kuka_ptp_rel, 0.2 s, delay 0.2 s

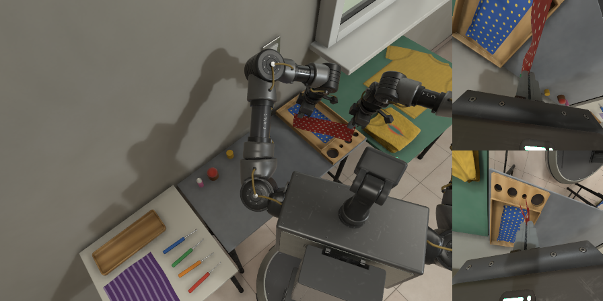R joints 109 4 -102 89 -64 20 89, 522 35 975, 0 25 -97, -100 0 0, 2. L joints 123 16 -127 103 -73 22 -102, 521 235 975, 0 25 -97, -100 0 0, 2. Torso joints 673. Base. Camera -284 114 2083, 43 28 -86, 35 -93 -12

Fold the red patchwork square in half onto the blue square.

R: PTP_REL {A1 0.00, A2 -0.01, A3 0.03, A4 0.14, A5 -0.02, A6 -0.08, A7 0.12}
R: GRIP(1.0)
L: PTP_REL {A1 0.02, A2 0.11, A3 -0.01, A4 0.10, A5 0.02, A6 -0.05, A7 0.00}
L: GRIP(1.0)
